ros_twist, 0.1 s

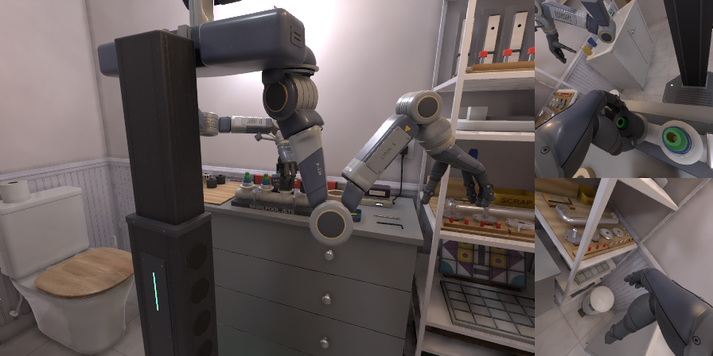R 209 -566 188, 0 1 -100, 50 -87 -1, 96, tips 15 -12 123, 21 106 124, 4 106 125, -13 107 122, -28 104 102. L 435 -39 121, 1 -1 -100, 68 73 0, 45, tips 16 -16 124, 24 -76 125, 6 -76 126, -10 -41 57, -22 -41 51. Base. Camera -524 -485 388, 85 47 -24, 48 -88 -1

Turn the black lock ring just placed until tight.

right_twist: {linear: {x: 0.000, y: 0.000, z: 0.000}, angular: {x: 0.00, y: 0.00, z: 0.00}}
right_gripper: {position: 0.096}
right_thumb: {thumb_x: 0.000, thumb_y: 0.000, thumb_z: 0.000}
right_index: {index_x: 0.000, index_y: 0.000, index_z: 0.000}
right_middle: {middle_x: 0.000, middle_y: 0.000, middle_z: 0.000}
right_ring: {ring_x: 0.000, ring_y: 0.000, ring_z: 0.000}
right_little: {little_x: 0.000, little_y: 0.000, little_z: 0.000}
left_twist: {linear: {x: -0.003, y: 0.001, z: 0.000}, angular: {x: 0.00, y: 0.06, z: -1.14}}
left_gripper: {position: 0.031}
left_thumb: {thumb_x: 0.000, thumb_y: 0.000, thumb_z: 0.000}
left_index: {index_x: 0.000, index_y: 0.000, index_z: 0.000}
left_middle: {middle_x: 0.000, middle_y: 0.000, middle_z: 0.000}
left_ring: {ring_x: 0.000, ring_y: 0.000, ring_z: 0.000}
left_little: {little_x: 0.000, little_y: 0.000, little_z: 0.000}
cmd_vel: {linear: {x: 0.000, y: 0.000}, angular: {z: 0.00}}
